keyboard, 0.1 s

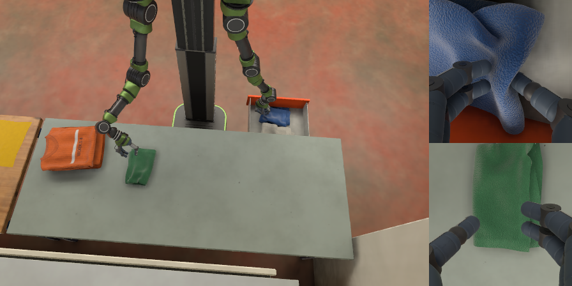R -464 1625 647, 18 93 -32, -98 20 2, 42, tips 0 -30 146, 12 29 147, -12 29 147. L 389 1911 1094, 25 97 -2, -96 26 7, 19, tips 0 19 145, 12 -18 146, -12 -17 146. Base. Camera 2599, 1 91 40, 100 -2 0

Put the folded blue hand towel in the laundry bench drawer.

R> x1 L> a1 f1 z11
